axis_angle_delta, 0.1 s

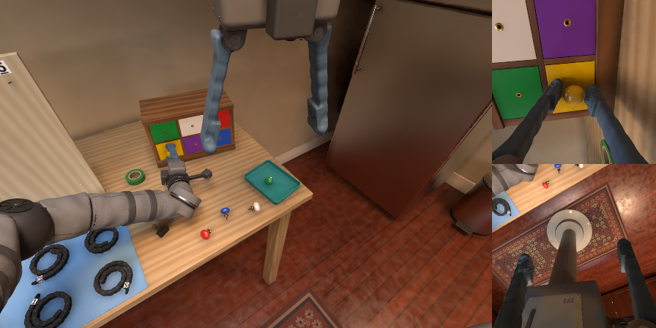R 327 -94 1255, 0 0 -100, 5 -100 0, 124. L 767 100 870, 98 15 -12, -15 21 -97, 34. Camera 100 -18 1430, 70 -16 -70, -22 -98 0

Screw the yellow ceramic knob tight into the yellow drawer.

left position: -0.1 -0.1 0.0; rotation: -0.98 -0.14 0.13 28.4; gripper: 3.4
